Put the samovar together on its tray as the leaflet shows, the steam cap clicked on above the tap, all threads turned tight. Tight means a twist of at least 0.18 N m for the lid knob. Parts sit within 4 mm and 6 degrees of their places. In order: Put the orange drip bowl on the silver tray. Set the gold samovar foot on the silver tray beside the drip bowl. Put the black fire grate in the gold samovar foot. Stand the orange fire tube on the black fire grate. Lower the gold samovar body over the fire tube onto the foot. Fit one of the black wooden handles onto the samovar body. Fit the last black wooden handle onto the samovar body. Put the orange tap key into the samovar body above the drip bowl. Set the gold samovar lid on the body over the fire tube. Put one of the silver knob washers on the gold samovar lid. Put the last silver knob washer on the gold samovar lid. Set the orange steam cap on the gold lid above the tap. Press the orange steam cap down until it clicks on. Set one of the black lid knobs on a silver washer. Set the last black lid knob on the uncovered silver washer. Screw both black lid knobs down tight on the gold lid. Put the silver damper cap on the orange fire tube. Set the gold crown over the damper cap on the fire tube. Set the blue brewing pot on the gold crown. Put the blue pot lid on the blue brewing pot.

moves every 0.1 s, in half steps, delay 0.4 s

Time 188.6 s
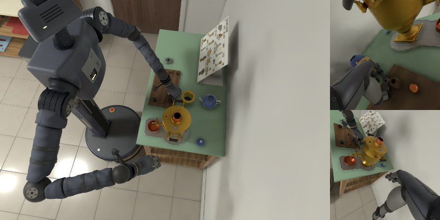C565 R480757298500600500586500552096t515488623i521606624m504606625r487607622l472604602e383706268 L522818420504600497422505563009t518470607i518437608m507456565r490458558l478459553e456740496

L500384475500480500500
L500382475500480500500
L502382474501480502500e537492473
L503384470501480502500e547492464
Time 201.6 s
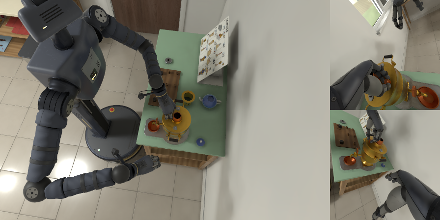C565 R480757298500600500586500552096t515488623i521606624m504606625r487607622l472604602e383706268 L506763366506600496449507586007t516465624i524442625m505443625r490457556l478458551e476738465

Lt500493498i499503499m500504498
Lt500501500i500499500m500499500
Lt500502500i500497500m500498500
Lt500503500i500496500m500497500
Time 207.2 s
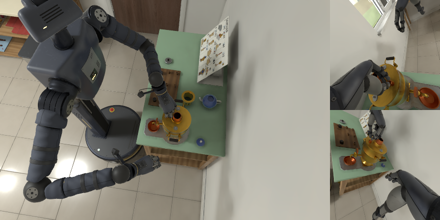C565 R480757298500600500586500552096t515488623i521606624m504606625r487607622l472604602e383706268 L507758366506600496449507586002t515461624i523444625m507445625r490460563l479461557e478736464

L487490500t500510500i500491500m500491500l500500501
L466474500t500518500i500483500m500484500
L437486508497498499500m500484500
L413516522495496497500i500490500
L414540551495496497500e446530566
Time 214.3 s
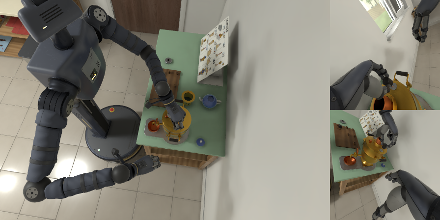C565 R480757298500600500586500552096t515488623i521606624m504606625r487607622l472604602e383706268 L519755349512598483443521579019t516469624i523434625m506434624r490457556l478458551e481735452

hold
L502504499504500507500
L503506501506500513500
L503514501503500510500
L500524500501500504500t501476491l500500499
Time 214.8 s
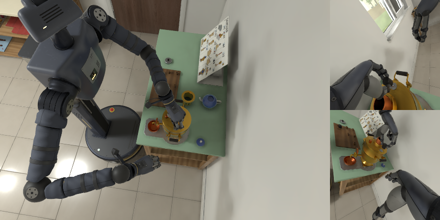C565 R480757298500600500586500552096t515488623i521606624m504606625r487607622l472604602e383706268 L519755349512598483443521579019t516469624i523434625m506434624r490457556l478458551e480735452

L498526501
L498518501
L500510500
hold
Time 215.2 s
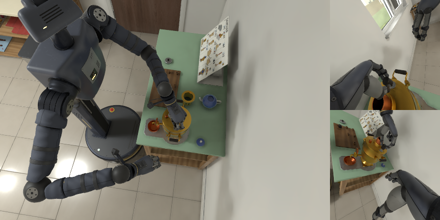C565 R480757298500600500586500552096t515488623i521606624m504606625r487607622l472604602e383706268 L519758349506599486442515580019t515469624i523435625m506434624r490457556l478458551e481734451

hold
hold
Lt501488496i499507498m500506498
Lt500499500i500500501m500501500
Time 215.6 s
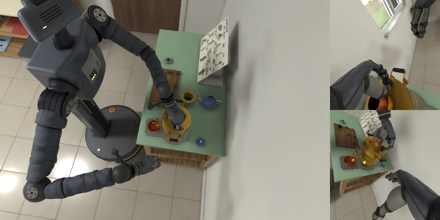C565 R480757298500600500586500552096t515488623i521606624m504606625r487607622l472604602e383706268 L519760349506599486442515580019t515468624i524435625m507434624r490457556l478458551e480735451

Lt500501500i500498500m500499500
Lt500502500i500497500m500497500
Lt500503500i500496500m500496500
Lt500508500i500493500m500493500r500501502l500501501
Lt500508500i500496500m500495500r500504504l501502505
Lr500501505l500501504
Lm500500501r500501503l501502504
Lr500499505l501501504
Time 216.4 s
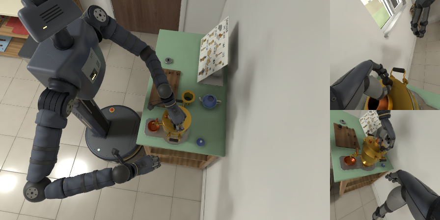C565 R480757298500600500586500552096t515488623i521606624m504606625r487607622l472604602e383706268 L519761349506599486442515580025t515471624i524431625m507431625r490457556l478458551e480735451

L498480507500498500500t500501501l501501504
L497448518500496500500l500499503e515484514
L493432544500490500500r500500502l500500502
L487440582500484500500l500500501
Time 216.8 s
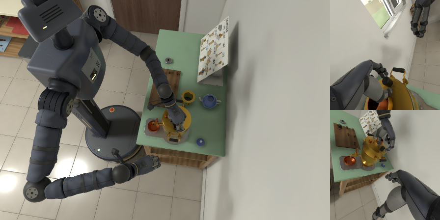C565 R480757298500600500586500552096t515488623i521606624m504606625r487607622l472604602e383706268 L519761349506599486442515580037t515479624i524427625m507426625r490459560l478460555e480735451

L481462609499482498500r500501501
L479482623499480498500r500501501
L478496625500478500500
L477502623502480499500
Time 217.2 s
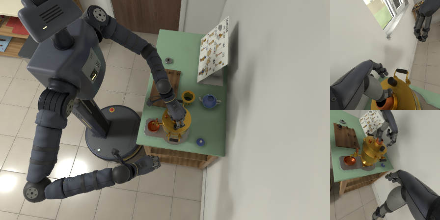C565 R480757297500600500586500552096t515488623i521606624m504606625r487607622l472604602e383706268 L518752354507599486439515577038t515480625i524427625m507427626r490459565l479461559e482733454

L479502623502480499500
L480502624502480499500e448480612
L478502625500478500500e441468616
L478502625500478500500
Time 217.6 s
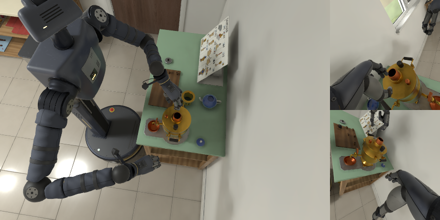C565 R480757298500600500586500552096t515488623i521606624m504606625r487607622l472604602e383706268 L514746382510599486427517566038t515480625i524427625m507427626r490460566l479461559e474735480

L479508623502480499500
L480518620502480499500
L481532616501478497500
L481550609501476497500
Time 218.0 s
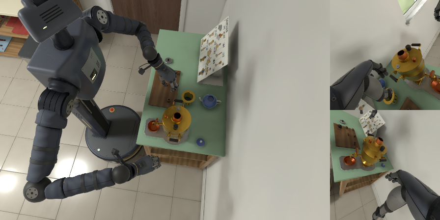C565 R480757298500600500586500552096t515488623i521606624m504606625r487607622l472604602e383706268 L509747409513598488417518553038t515480625i524427625m507427626r490460566l479461559e461729505

L482568599500478500500
L484584587500478500500
L488596578501478497500
L488602571501478497500e465498507
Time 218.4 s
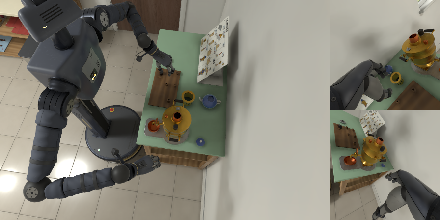C565 R480757298500600500586500552096t515488623i521606624m504606625r487607622l472604602e383706268 L505752435517598491410519540038t515480625i524427625m507427626r490460566l479461559e443712526

L487602569502480499500
L487602569502480499500
L487604569502478499500
L488602567501478497500
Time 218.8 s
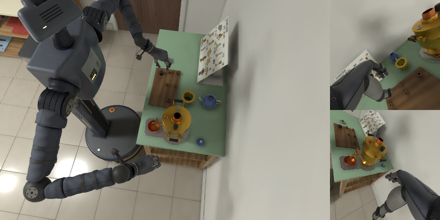C565 R480757298500600500586500552096t515488623i521606624m504606625r487607622l472604602e383706268 L503768451519598494406520526038t515480625i524427625m507427626r490460566l479461559e435704531

L491594556501482497500
L493580536502490499500
L497554516500496500500
L499526504500498500500
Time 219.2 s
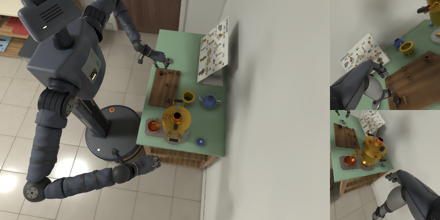C565 R480757298500600500586500552096t515488623i521606624m504606625r487607622l472604602e383706268 L500790467520598497403520512038t515480625i524427625m507427626r490460566l479461559e426709530

hold
hold
L500500500
hold
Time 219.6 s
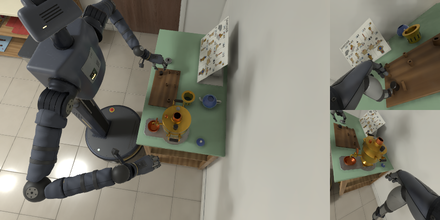C565 R480757298500600500586500552096t515488623i521606624m504606625r487607622l472604602e383706268 L498808475521598499402521503038t515480625i524427625m507427626r490460566l479461559e418721525

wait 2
L501520497e501516491
L503540495e498532480
L503540495e494534477
L499530498e494522483
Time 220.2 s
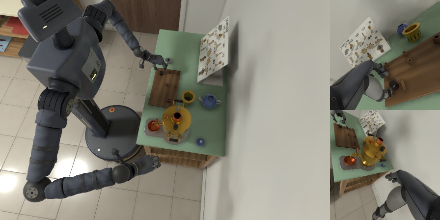C565 R480757298500600500586500552096t515488623i521606624m504606625r487607622l472604602e383706268 L498808475521598499402521503038t515480625i524427625m507427626r490460566l479461559e418721525

L500516500e497512490
L500504500e499504496
hold
hold
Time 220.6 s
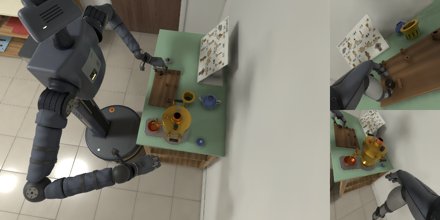C565 R480757298500600500586500552096t515488623i521606624m504606625r487607622l472604602e383706268 L499815475521598499402521503038t515480625i524427625m507427626r490460566l479461559e417727521

Lt500494500i500504500m500505500
L500500500t500488500i500511500m500511500
Lt501492499i500503500m500504499r500500499
Lt500497500i500502500m500503500r499500500
Lt501495499i500503499m500503499
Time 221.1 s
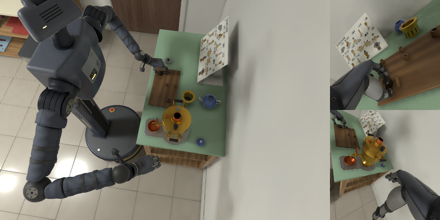C565 R480757298500600500586500552096t515488623i521606624m504606625r487607622l472604602e383706268 L499817475521598499402521503038t515480625i524427625m507427626r490460566l479461559e417727520

Lt501485496i499510498m499509497r500500498l500500498
Lt502475491i498514496m499513495r500500497l501500497
Lt503472489i498514496m499514495
L499494498r500500497l501499497
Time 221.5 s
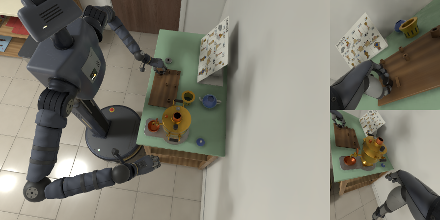C565 R480757298500600500586500552096t515488623i521606624m504606625r487607622l472604602e383706268 L499817475521598499402521503024t515472625i524432625m507433625r490460566l479461559e417727520

L503468491500506500500t503475490m500512495r500500497
L508436479500514500500t502476491i498513496l501499498
L513414456500526500500t502478492i498512496m500511495r500500497l500500498
L518406433500538500500t502480493i498511497m499510496l500500498e564436534
